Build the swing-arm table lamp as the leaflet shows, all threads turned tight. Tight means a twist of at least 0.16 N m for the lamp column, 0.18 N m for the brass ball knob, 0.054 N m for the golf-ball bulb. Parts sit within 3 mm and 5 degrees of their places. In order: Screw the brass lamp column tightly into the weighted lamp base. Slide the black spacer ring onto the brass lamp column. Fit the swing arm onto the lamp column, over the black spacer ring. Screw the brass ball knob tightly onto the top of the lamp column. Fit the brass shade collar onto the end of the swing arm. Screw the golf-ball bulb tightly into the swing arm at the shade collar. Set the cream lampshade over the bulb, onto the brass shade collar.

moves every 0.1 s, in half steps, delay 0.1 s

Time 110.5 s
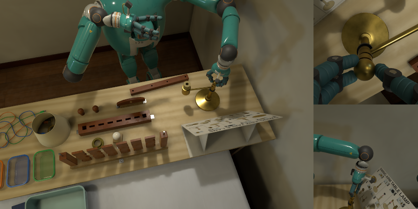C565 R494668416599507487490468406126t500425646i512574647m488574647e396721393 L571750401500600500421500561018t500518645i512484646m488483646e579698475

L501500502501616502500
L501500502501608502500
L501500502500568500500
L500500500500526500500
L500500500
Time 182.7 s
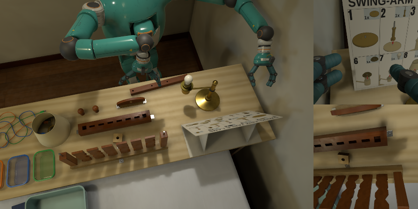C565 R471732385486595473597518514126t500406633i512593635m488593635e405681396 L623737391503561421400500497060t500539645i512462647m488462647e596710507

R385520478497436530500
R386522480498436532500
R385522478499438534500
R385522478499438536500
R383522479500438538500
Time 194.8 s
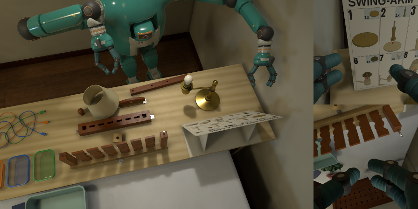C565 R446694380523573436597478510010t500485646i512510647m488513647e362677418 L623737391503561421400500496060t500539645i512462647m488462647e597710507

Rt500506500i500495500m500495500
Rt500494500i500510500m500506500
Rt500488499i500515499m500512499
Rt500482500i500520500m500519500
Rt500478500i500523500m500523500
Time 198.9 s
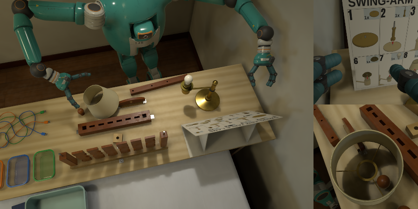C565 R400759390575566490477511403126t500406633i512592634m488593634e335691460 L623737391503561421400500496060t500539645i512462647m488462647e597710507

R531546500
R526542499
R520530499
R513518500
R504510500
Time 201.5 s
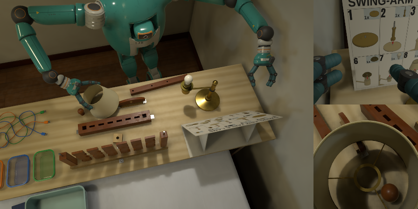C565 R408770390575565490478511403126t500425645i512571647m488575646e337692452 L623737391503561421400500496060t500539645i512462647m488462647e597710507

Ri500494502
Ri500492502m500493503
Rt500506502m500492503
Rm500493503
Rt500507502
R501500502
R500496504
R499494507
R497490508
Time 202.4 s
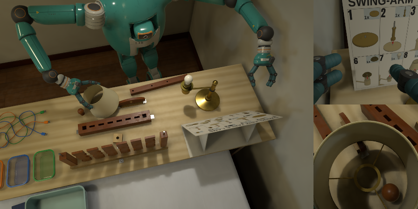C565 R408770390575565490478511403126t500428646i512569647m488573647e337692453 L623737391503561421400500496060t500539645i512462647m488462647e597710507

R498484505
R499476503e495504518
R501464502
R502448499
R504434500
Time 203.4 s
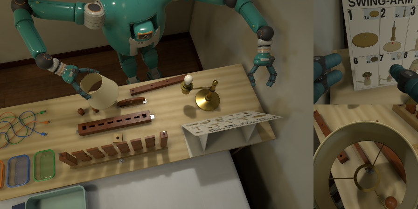C565 R415738392573567489477510403125t500429646i512568648m488572647e336687462 L623737391503561421400500496060t500539645i512462647m488462647e597710507

R586418503500500504500
R595426503498502505500e515490439
R602432504498502505500e523494423
R607436506500500504500
R609444505500500504500
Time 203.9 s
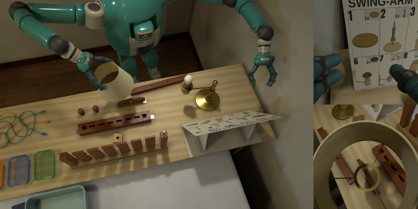C565 R441718393568572488476508403124t500429646i512568648m488572647e341684444 L623737391503562421400500496060t500539645i512462647m488462647e597710507

R611444504500502504500
R612448506500502504500
R612452506500502504500
R612456506498502505500
R614458507498502505500e612474415
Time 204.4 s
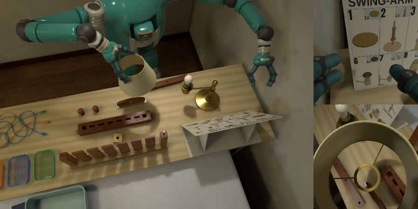C565 R468706394564575487474506404124t500429646i512568648m488572648e357682420 L623737391503562421400500496060t500539645i512462647m488462647e597710507

R617460508500502504500e618468432
R617462508498502505500e623464447
R616468506498500505500i500494501m500496501e628466461
R618474505498500505500e628472471
R619482507498502505500e630474484
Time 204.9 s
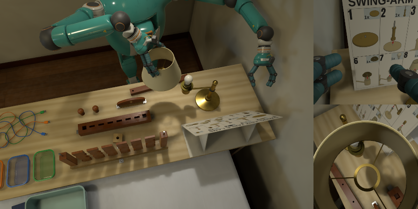C565 R502695396559579486473503404124t500429646i512567647m488572647e397672401 L623737391503562421400500496060t500539645i512462647m488462647e597710507

R617492508498502505500e625476497
R608512508498502505500e614488503
R594528506500500504500e596500505
R572546503500500504500
R550552503
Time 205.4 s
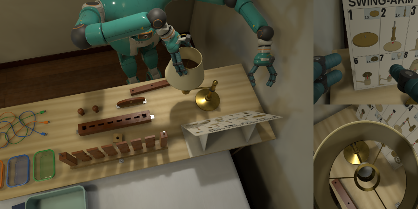C565 R528698397554583485472501404124t500429646i512567647m488572647e422669401 L623737391503562421400500496060t500539645i512462647m488462647e596710507

R529548504498502501500
R512538501
R503522501500500500500
R498510501
hold
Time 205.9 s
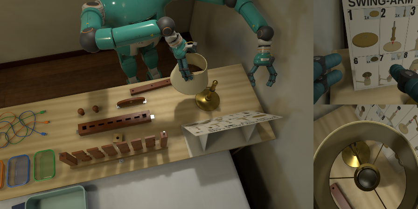C565 R533708398553583484471500404124t500429646i512567647m488572647e429673400 L623737391503561421400500496060t500539645i512462647m488462647e596710507

R500500500t500506502i500493502
hold
R500502500
R497508499498500501500
R497516499499500503500
R499524498499500503500
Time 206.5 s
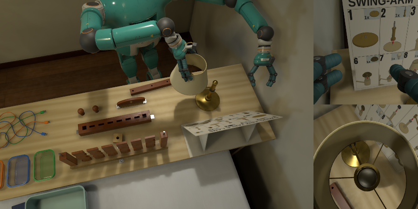C565 R533710398553583483471499404124t500429646i512567648m488572647e429674400 L623737391503561421400500496060t500539645i512462647m488462647e596710507

R499530498501500502500
R498532496504500498500
R497534493507500497500
R495534489510500497500
R495532489510500497500
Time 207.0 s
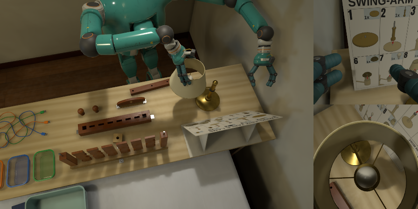C565 R532718396553584486471503404124t500429646i512567648m488572647e428678398 L623737391503561421400500496060t500539645i512462647m488462647e596710507

R497526490508500498500e492514493
R499516494
R499506498502500499500
hold
hold
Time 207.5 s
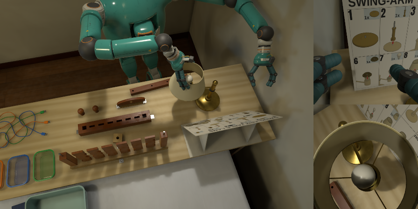C565 R532723395554583491471508405123t500429646i512567648m488572647e426682396 L623737391503561421400500496060t500539645i512462647m488462647e597710507

hold
R500502500502508499500
R498506501504520498500
R499506503504528500500
R501502506503530501500
R503500512499522503500
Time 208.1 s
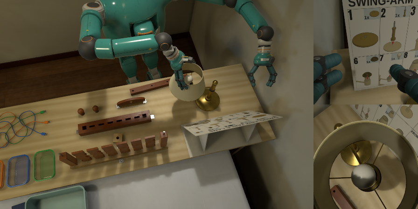C565 R532724395553583486459510409123t500429646i512567648m488572647e426681397 L623737391503561421400500496060t500539645i512462647m488462647e597710507

R504502513493510503500
R503502512490498503500
R502502508492486502500
R500500504496476500500
R500500500497472499500
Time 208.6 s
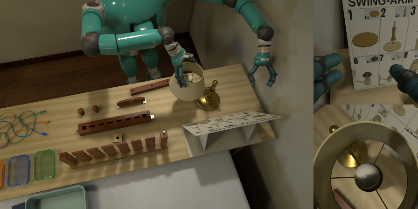C565 R533724397551583479456504410123t500429647i512567648m488572647e428679398 L623737391503561421400500496060t500539645i512462647m488462647e597710507

R499500498499472498500
R499500498499474498500e488512494
R499502498500474500500
R501500497500472500500
R500504496500472500500
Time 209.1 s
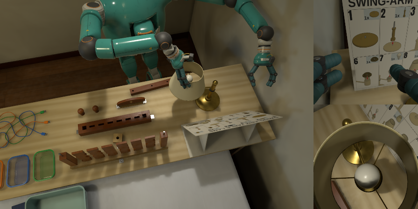C565 R532724397555583492481503402123t500429647i512567648m488572647e426683396 L623737391503561421400500496060t500539645i512462647m488462647e596710507

R499500498500478500500
R500502500500484500500
R501506502497496499500
R499510503496504500500
R498510501
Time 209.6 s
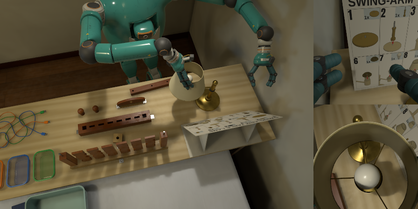C565 R533726397556583498494502400123t500429646i512567648m488572647e425685395 L623737391503561421400500496060t500539645i512462647m488462647e596710507

R500508500
Ri500493501m500497500
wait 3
Rt500504501i500495501m500498501
R500500500t500501500i500499500m500499500
Rt500499500i500501500m500501500
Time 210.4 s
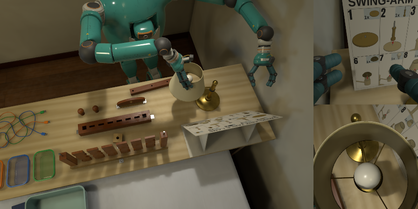C565 R532727397556583497493501400124t500429646i512567647m488572646e425686395 L623737391503561421400500496060t500539645i512462647m488462647e596710507

R500496500t500498500i500502500m500503500
R497490499t500496499i500504500m500504499
R493480499t500495498i500507499m500505498
R489466501t500487492i500515493m500512492
R487454500t500483489i500519489m500515490
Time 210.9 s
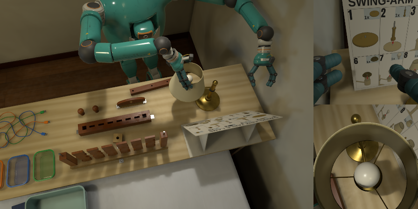C565 R532725397556583497493501400126t500425645i512572646m488576645e425685395 L623737391503561421400500496060t500539645i512462647m488462647e596710507

R479442499e484468508
R470438501
R456436501
R445440502
R439450503
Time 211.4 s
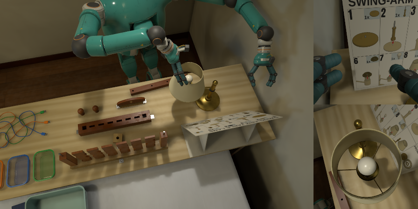C565 R523708398556583497493501400126t500408634i512591636m488591636e416677397 L623737391503561421400500496060t500539645i512462647m488462647e597710507

R441458502501500502500
R450466502
R463478502
R480488501
hold
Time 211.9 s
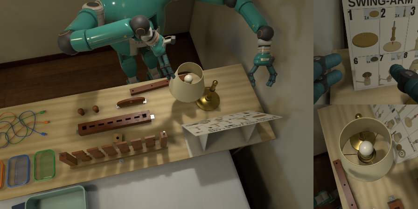C565 R510699399556583497493501400126t500408634i512591636m488591636e406674399 L623737391503561421400500496060t500539645i512462647m488462647e596710507

hold
hold
hold
hold
hold
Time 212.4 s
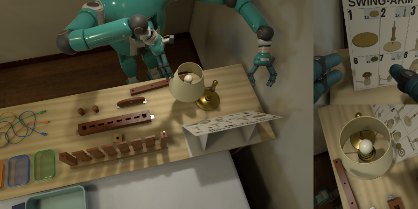C565 R510699398556583497493501400126t500408634i512591636m488591636e406674399 L623737391503561421400500496060t500539645i512462647m488462647e596710507

hold
hold
hold
hold
hold
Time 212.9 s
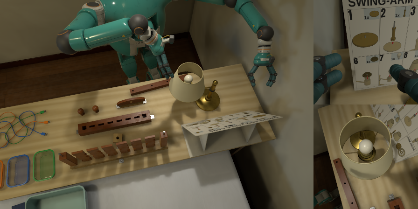C565 R510699398556583497493501400126t500408634i512591636m488591636e406674399 L623737391503561421400500496060t500539645i512462647m488462647e596710507

done
